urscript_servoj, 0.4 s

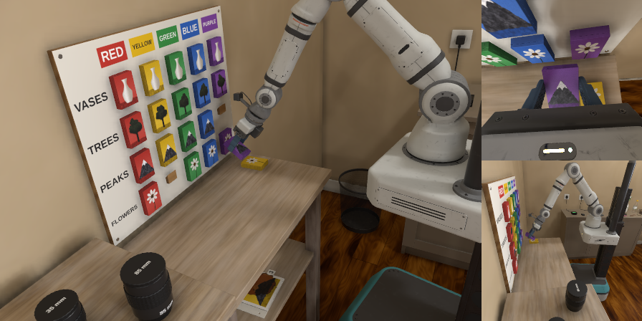R joints -19 38 115 -1 -8 10, 631 200 868, 54 19 -82, 21 -97 -9, 55. Torso joints 500. Camera -200 1028 1436, 62 -63 -47, -74 -66 -9
servoj([-0.3349, 0.6601, 2.0125, -0.0241, -0.1475, 0.1756])
rq_move(127)
set_torso([0.500])

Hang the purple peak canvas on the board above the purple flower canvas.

servoj([-0.3166, 0.6259, 2.1422, 0.0346, -0.5390, 0.0984])
rq_move(129)
